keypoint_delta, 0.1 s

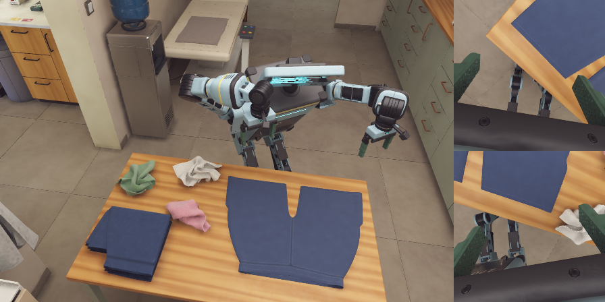R 117 860 964, 0 100 0, -92 0 -39, 110. L 581 917 959, 0 100 0, -92 0 -39, 110. Base. Camera 2033, 0 69 72, 100 0 0

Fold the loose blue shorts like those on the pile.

R501501497500500500500500500 L501502497500499501500499501 B530496500
